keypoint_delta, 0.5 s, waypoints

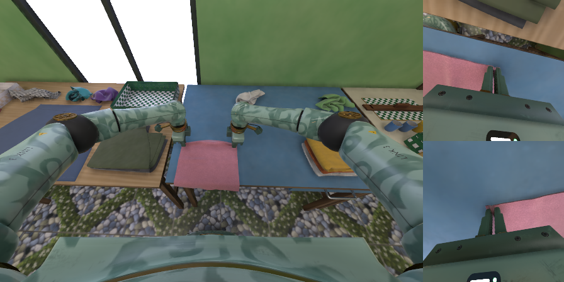R 112 575 393, -1 100 0, -4 0 -100, 7. L -138 575 399, -1 100 0, 3 0 100, 5. Base. Head 0 54. Camera 1370, 0 81 58, 100 0 0

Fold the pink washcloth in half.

R500509495501499497501499497 L499503497500501502500501493 B500500500 E498499
